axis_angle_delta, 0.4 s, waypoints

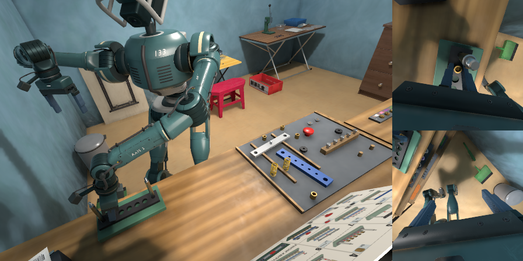R 329 -255 310, 0 0 -100, 0 -100 0, 110. L 565 -46 46, 16 -19 -97, -78 -62 -1, 20. Base. Camera 829 379 623, -76 -24 -60, -21 97 -13

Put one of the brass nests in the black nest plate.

right position: 0.0 0.0 0.0
left position: 0.0 0.0 1.3; rotation: 0.21 0.98 0.02 0.4; gripper: 3.2
base: 0.0 0.0 0.0
